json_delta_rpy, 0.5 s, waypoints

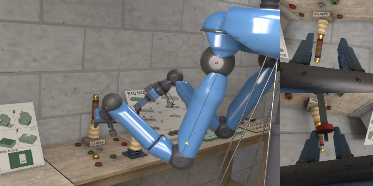R 554 87 245, 63 36 -69, -49 87 0, 30. L 552 301 189, 68 -39 -62, 50 87 0, 49. Base. Camera -514 1198 622, 68 -71 -20, -71 -70 8

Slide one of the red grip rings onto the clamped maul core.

{"right": {"position": {"x": 0.1, "y": -0.6, "z": -77.0}, "grip": 0.26}, "left": {"position": {"x": 0.0, "y": -0.1, "z": 0.0}, "rotation": {"roll": 0.0, "pitch": 0.0, "yaw": 0.1}}, "base": {"forward": 0.0, "left": 0.1, "turn_left": 0.0}}
